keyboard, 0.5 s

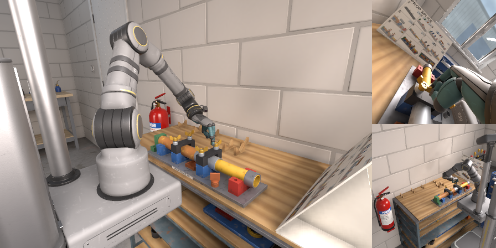R 84 276 686, 18 96 -21, 43 -27 -86, 0, tips 18 37 67, 13 48 107, 5 37 63. Base. Camera 411, -1 28 96, 100 4 0

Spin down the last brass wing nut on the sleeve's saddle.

> w4 index 1 -5 -2
